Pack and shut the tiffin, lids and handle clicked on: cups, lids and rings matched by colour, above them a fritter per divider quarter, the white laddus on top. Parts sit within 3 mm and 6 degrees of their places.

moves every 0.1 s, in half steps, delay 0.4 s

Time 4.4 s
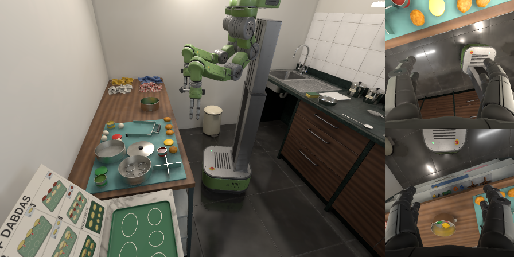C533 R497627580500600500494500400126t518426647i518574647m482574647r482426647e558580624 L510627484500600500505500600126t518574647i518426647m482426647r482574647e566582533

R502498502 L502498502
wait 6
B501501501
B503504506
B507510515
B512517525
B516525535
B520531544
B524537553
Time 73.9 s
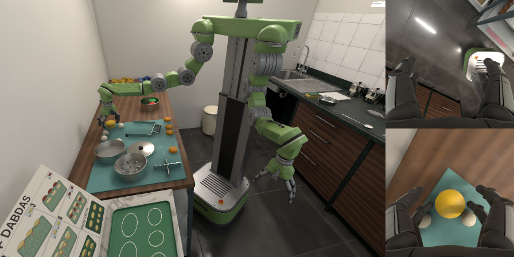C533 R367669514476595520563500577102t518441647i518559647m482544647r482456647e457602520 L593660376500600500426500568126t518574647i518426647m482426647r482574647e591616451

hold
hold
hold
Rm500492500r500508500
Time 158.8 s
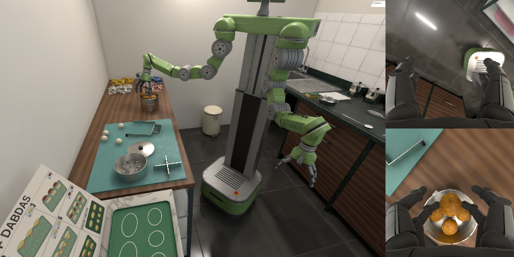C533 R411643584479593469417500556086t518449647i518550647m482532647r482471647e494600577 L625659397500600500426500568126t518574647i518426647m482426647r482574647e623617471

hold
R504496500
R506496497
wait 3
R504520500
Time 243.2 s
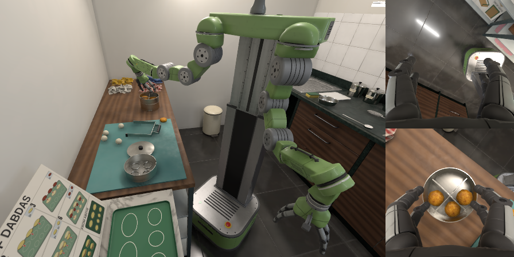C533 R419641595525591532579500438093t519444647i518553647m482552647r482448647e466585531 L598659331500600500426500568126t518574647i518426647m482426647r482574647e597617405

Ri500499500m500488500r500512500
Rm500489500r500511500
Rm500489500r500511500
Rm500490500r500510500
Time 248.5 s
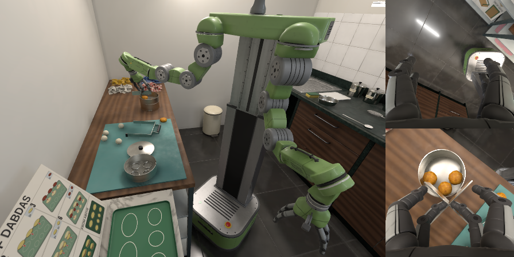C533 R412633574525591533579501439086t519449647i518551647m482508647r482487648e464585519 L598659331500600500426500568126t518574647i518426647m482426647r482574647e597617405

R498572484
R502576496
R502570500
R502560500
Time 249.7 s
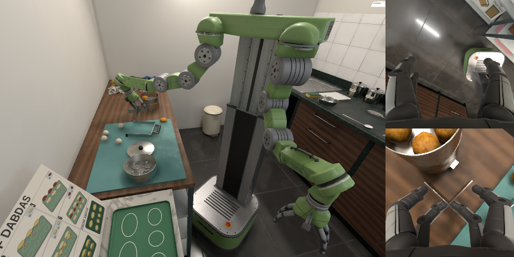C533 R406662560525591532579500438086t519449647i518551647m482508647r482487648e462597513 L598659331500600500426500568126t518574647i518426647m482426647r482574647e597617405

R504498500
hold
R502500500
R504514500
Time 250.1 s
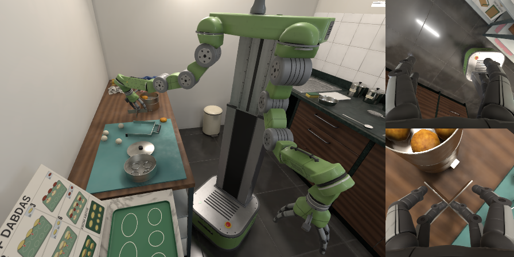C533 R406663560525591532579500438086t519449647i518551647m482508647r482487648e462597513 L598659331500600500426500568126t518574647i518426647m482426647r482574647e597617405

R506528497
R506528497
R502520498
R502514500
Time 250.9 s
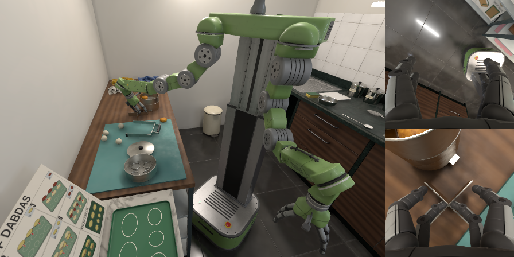C533 R407669560525591532579500438086t519449647i518551647m482508647r482487648e462598513 L598659331500600500426500568126t518574647i518426647m482426647r482574647e597617405

hold
Rm500510500r500488501
Rm500508499r500489500
Rm500508499r500490499
Rm500511500r500489499
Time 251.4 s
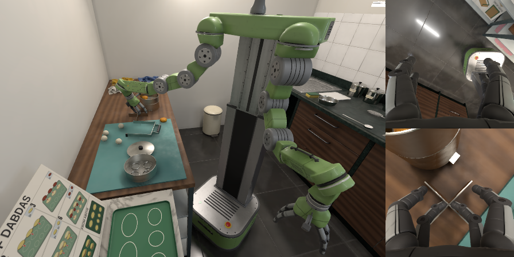C533 R407670560525591532579500438086t519449647i518551647m482508647r482487648e462599513 L599659331500600500426500568126t518574647i518426647m482426647r482574647e597617405

Rm500513501r500488500
Rm500514501r500487500
Rm500515501
Rm500512500r500495499
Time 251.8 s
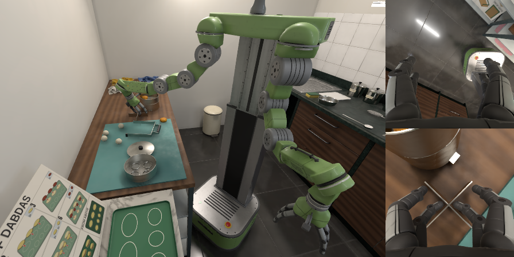C533 R407670560525591532579500438086t519449647i518551647m482519646r482474647e462599513 L598659331500600500426500568126t518574647i518426647m482426647r482574647e597617405

hold
hold
Rm500501500
hold
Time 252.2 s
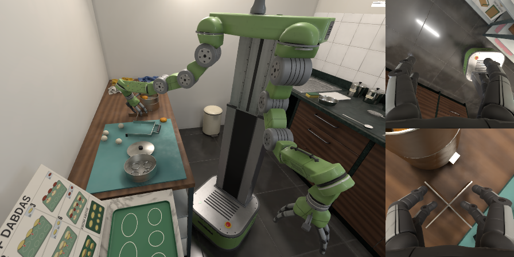C533 R407670560525591532579500438086t519449647i518551647m482536647r482463647e462599513 L598659331500600500426500568126t518574647i518426647m482426647r482574647e597617405

R502494502
R502474502500504500500
R504448502500510500500
R508424503498530502500
R515414504498552502500
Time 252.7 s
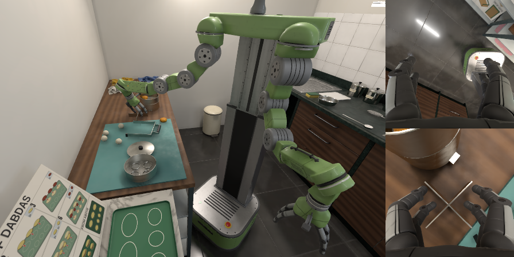C533 R407670560525591532579500438086t519449647i518551647m482538647r482463647e462599513 L598659331500600500426500568126t518574647i518426647m482426647r482574647e597617405

R522414511498566500500
R529424521498570500500
R536440530500570500500
R545456535500570500500
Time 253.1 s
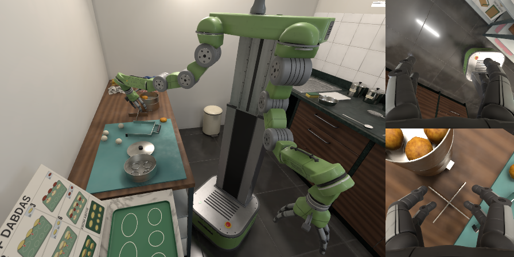C533 R409654560531592524560501420086t519449647i518551647m482538647r482463647e461593515 L599659331500600500426500568126t518574647i518426647m482426647r482574647e597617405

R549472538498570500500
R551484542498570500500
R552492546500568500500
R552496546500568500500
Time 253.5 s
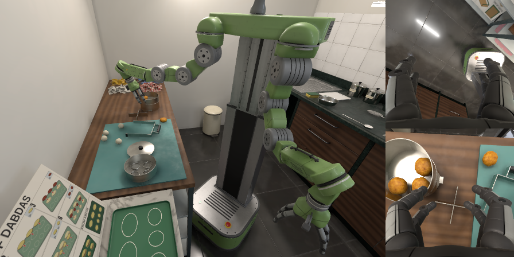C533 R416643566538592506513501401086t519449647i518551647m482538647r482463647e460583524 L598659331500600500426500568126t518574647i518426647m482426647r482574647e597617405

R552498548500568502500
R555498552500568502500
R552500548500558500500
R545498541500546500500
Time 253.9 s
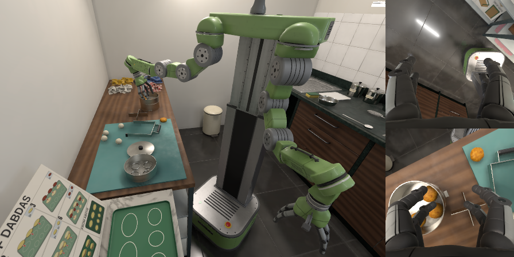C533 R425642574537592488469500405086t519449647i518551647m482538647r482463647e464581535 L599659331500600500426500568126t518574647i518426647m482426647r482574647e597617405

R532498530500532500500
R523498521502520502500
R514500512502510500500
R511500507500506500500
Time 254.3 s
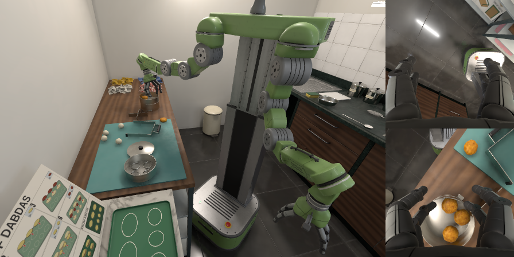C533 R436642585527593473430500429086t519449647i518551647m482538647r482463647e471582544 L599659332500600500426500568126t518574647i518426647m482426647r482574647e597617405

R506496503
R506498501500502500500
hold
hold
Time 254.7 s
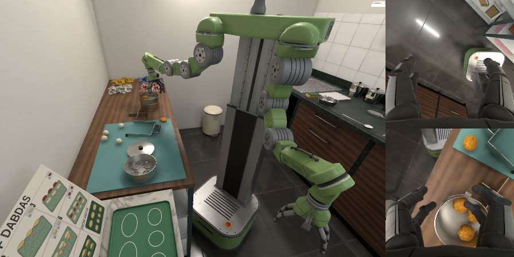C533 R438642587524593472424500435086t519449647i518551647m482538647r482463647e474582547 L599659331500600500426500568126t518574647i518426647m482426647r482574647e597617405

hold
B497498505
B489492518
B481485532
B479483536
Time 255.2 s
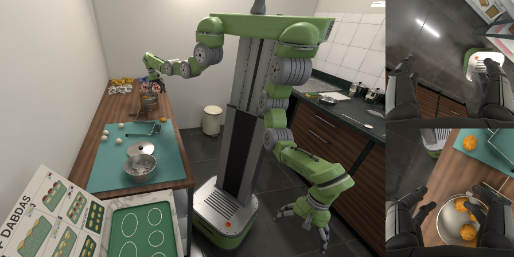C533 R439642587524593472424500435086t519449647i518551647m482538647r482463647e474582547 L599659332500600500426500568126t518574647i518426647m482426647r482574647e597617405

B484488526
hold
hold
hold
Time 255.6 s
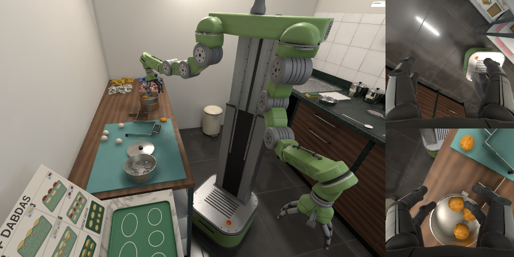C533 R431642584526593474429500429086t519449647i518551647m482538647r482463647e469582547 L610660341500600500422500562126t518574647i518426647m482426647r482574647e602617415

hold
hold
hold
hold
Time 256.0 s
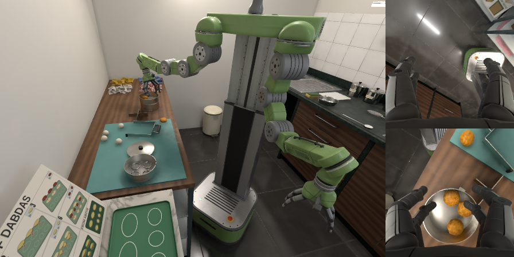C533 R429642585527593474430500428086t519449647i518551647m482538647r482463647e468583548 L612659344500600500420500561126t518574647i518426647m482426647r482574647e604618417

hold
hold
hold
hold
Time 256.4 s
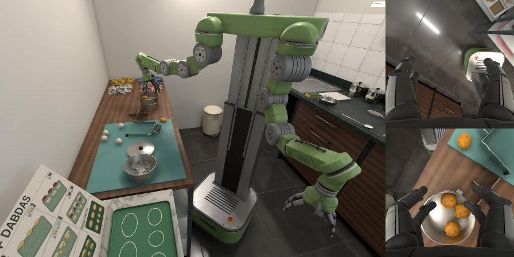C533 R429642585527593474430500428086t519449647i518551647m482538647r482463647e468582547 L612659345500600500421500561126t518574647i518426647m482426647r482574647e604617418

hold
hold
hold
hold
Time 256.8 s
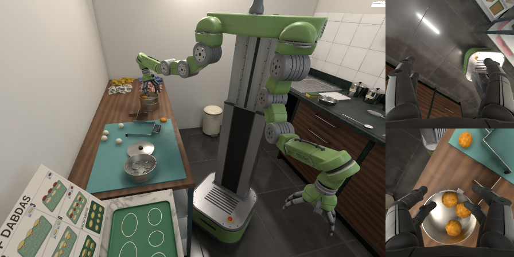C533 R429642584527593474430500428086t519449647i518551647m482538647r482463647e468583548 L612659344500600500420500561126t518574647i518426647m482426647r482574647e604617418

Rm500498500r500501500
hold
hold
Rr500501500
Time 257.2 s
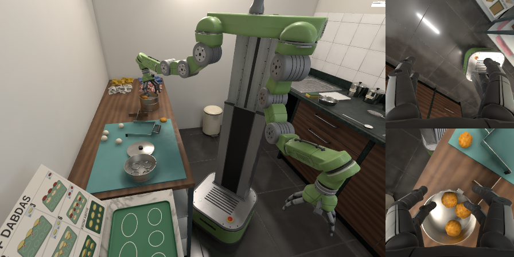C533 R429642584527593474430500428086t519449647i518551647m482538647r482463647e468582548 L612659345500600500421500561126t518574647i518426647m482426647r482574647e604617418

hold
hold
hold
hold
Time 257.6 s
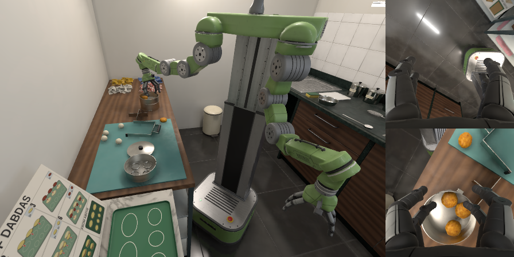C533 R429642584527593474430500428086t519449647i518551647m482536647r482464647e468583548 L612659344500600500420500561126t518574647i518426647m482426647r482574647e604617418

hold
R504518502
R504540502500502500500
R504548502
R502544502500502502500
R500534500
R502524500
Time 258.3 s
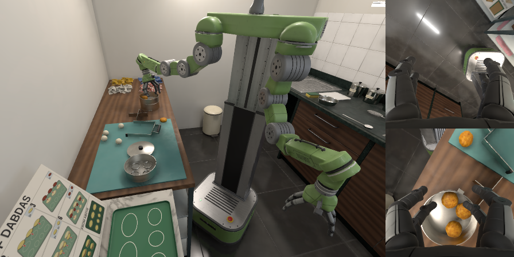C533 R429646584527593474430500429086t519449647i518551647m482536647r482464647e468585548 L612659344500600500420500561126t518574647i518426647m482426647r482574647e604617418

R502516500
R502514498m500501500
R502510498m500502500
R502508498
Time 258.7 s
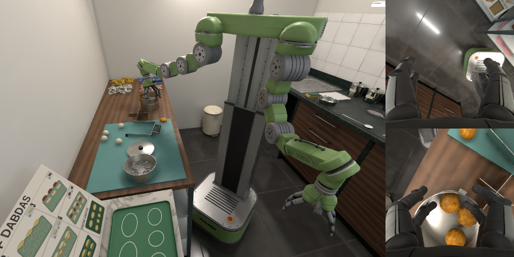C533 R429654585526593473429500429086t519449647i518551647m482535647r482464647e468587548 L612659344500600500420500561126t518574647i518426647m482426647r482574647e604617418

R502504500
Rm500503500
hold
hold
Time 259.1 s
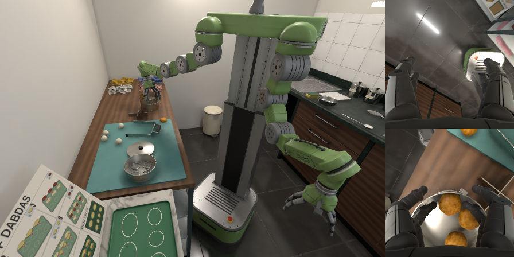C533 R429657585526593473429500429086t519449647i518551647m482536647r482464647e468586549 L612659344500600500420500561126t518574647i518426647m482426647r482574647e604617418

hold
Rm500496500r500504500
hold
Rr500504500
Rr500504500
Rr500504500
Rr500504500
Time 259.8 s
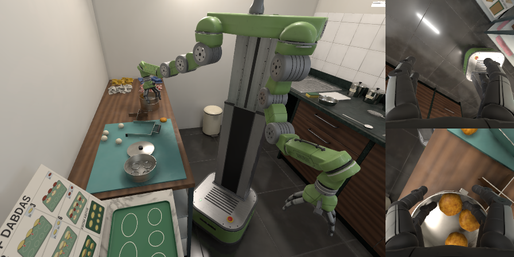C533 R429657585526593473429500429086t519449647i518551647m482535647r482466647e468586549 L612659344500600500420500561126t518574647i518426647m482426647r482574647e604617418

Rm500499500r500504500
Rm500498500r500504500
Rm500497500
Rm500496500
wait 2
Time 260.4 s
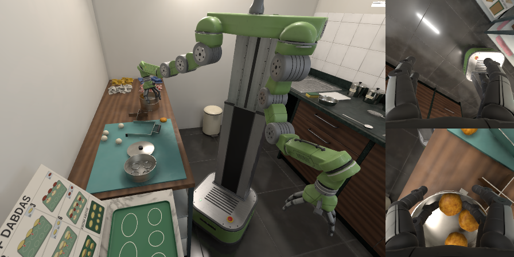C533 R429657585526593474429500429086t519449647i518551647m482533647r482471647e468586549 L612659344500600500420500561126t518574647i518426647m482426647r482574647e604617418

R504496502500498500500
R504494503500496500500
R505494505500492500500
R505496507500488500500
R507498507500486500500
R507498509500486500500
R507496509500484500500
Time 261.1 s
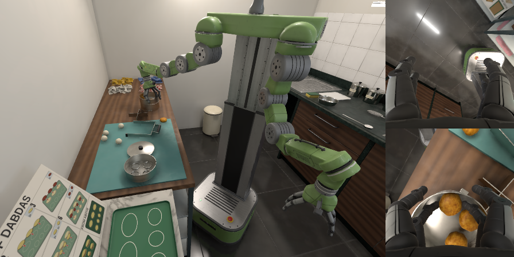C533 R430657586527593475432500426086t519449647i518551647m482533647r482471647e468585549 L612659344500600500420500561126t518574647i518426647m482426647r482574647e604617418

R507498509500482500500
R507502505
R502502502502496502500
R502502500
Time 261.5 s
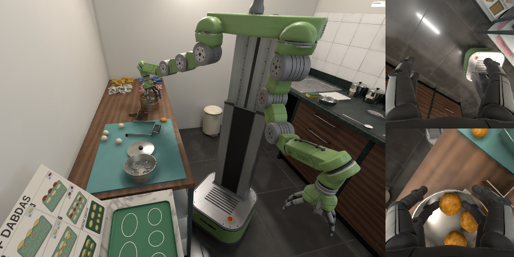C533 R431657588530593477440500420086t519449647i518551647m482532647r482471647e467583550 L612659344500600500420500561126t518574647i518426647m482426647r482574647e604617418

R502500500500500500500
hold
hold
R504500498m500505500r500495500
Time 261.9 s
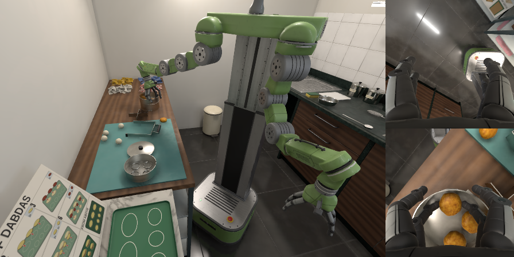C533 R431657589531593479444500417086t519449647i518551647m482532647r482471647e467584549 L612659344500600500420500561126t518574647i518426647m482426647r482574647e604617418

hold
Rm500506501r500495501
Rm500504500r500496500
Rm500501500
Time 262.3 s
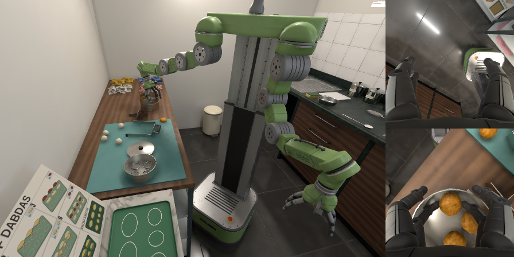C533 R431657589531593479444500417086t519449647i518551647m482534647r482469647e466582550 L612659344500600500420500561126t518574647i518426647m482426647r482574647e604617418

R502498500m500500499r500498499
hold
hold
hold
R502472500
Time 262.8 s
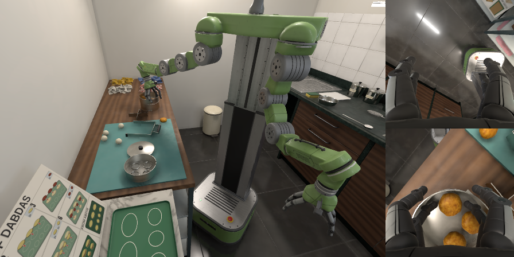C533 R431657588531593479444500417086t519449647i518551647m482538647r482465647e466582550 L612659344500600500420500561126t518574647i518426647m482426647r482574647e604617418

R502446498500502500500
R498436496500516500500
R493440493500534500500
R483456490500552500500
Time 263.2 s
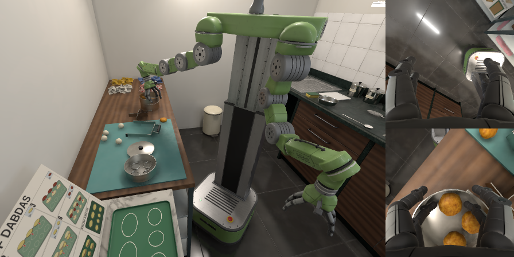C533 R431657589531593479444500417086t519449647i518551647m482538647r482464647e467583549 L612659344500600500420500561126t518574647i518426647m482426647r482574647e604617418

R476478487498564500500
R474492487498570500500
R474496489500572500500
R475498491500572500500
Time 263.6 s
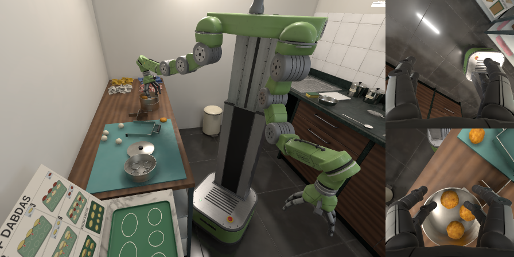C533 R429645588527593475431500428086t519449647i518551647m482538647r482464647e468583550 L612659344500600500420500561126t518574647i518426647m482426647r482574647e604617418

R473500491500572500500
R473502491500572502500
R473504491500570502500
R475504493498564500500
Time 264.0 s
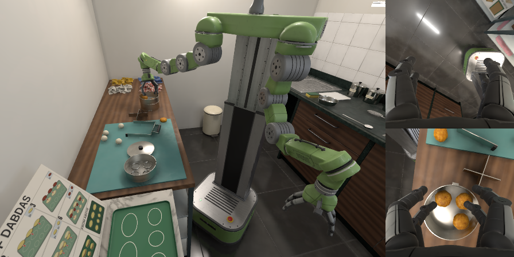C533 R423643585511593465404501471086t519449647i518551647m482538647r482464647e470585552 L612659344500600500420500561126t518574647i518426647m482426647r482574647e604617418

R475504493498558500500
R481502494500544502500
R487500495500528502500
R494500497500516500500
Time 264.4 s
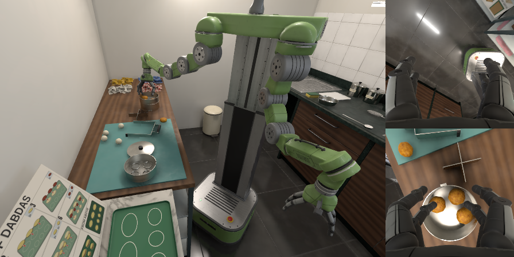C533 R416644583492593464402500521086t519449647i518551647m482538647r482464647e473592549 L612659344500600500420500561126t518574647i518426647m482426647r482574647e604617418

R498500498500508500500
R500500500
hold
hold
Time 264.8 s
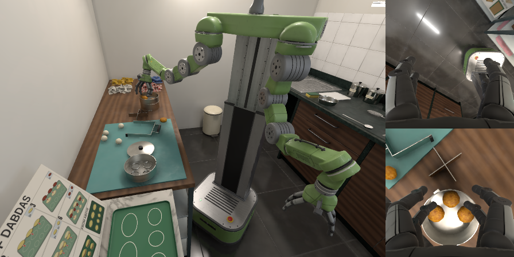C533 R411645583482593467413500548086t519449647i518551647m482538647r482464647e475597547 L612659344500600500420500561126t518574647i518426647m482426647r482574647e604617418

hold
R502522500500504500500
R500544500500506500500
R500546500
R500532500
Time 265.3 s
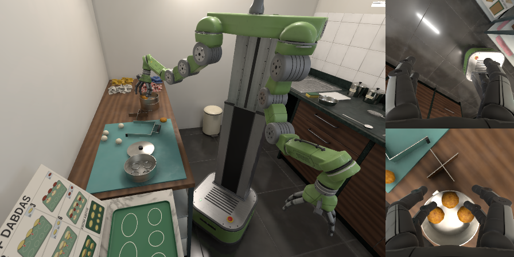C533 R411645583482593468413500549086t519449647i518551647m482538647r482464647e475597547 L612659344500600500420500561126t518574647i518426647m482426647r482574647e604617418

R502524500
R504518500500502500500
R502514500
R502510500
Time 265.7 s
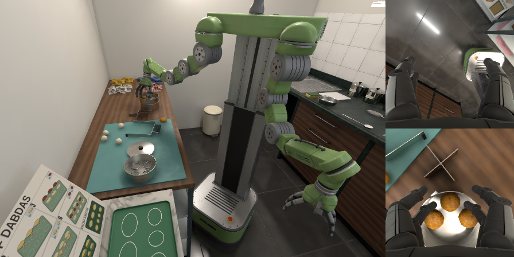C533 R411653583481593468414500552086t519449647i518551647m482538647r482464647e475598547 L612659344500600500420500561126t518574647i518426647m482426647r482574647e604617418

R502506500
R502500500
hold
hold
